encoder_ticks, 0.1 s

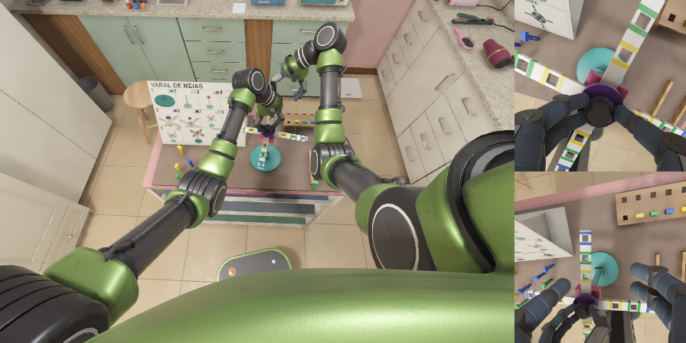R joints 13 36 84 50 -105 114, 675 -254 337, 9 13 -99, -29 -95 -15, 65, tips 0 -42 145, 12 41 147, -12 41 147. L joints -32 39 68 33 -85 124, 594 -169 262, 0 1 -100, -3 -100 -1, 26, tips 0 23 145, 12 -21 146, -12 -21 146. Torso joints 750. Base. Camera 97 -16 934, 43 -9 -90, -22 -98 0
2196,2456,3009,2619,855,3341,65,0,-42,145,12,41,147,-12,41,147,1684,2492,2821,2427,1079,3459,26,0,23,145,12,-21,146,-12,-21,146,750,0,0,2048

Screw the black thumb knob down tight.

2196,2455,3011,2620,855,3342,66,0,-42,145,12,41,147,-12,41,147,1679,2476,2852,2390,1116,3546,30,0,24,145,12,-23,146,-12,-23,146,750,0,0,2048
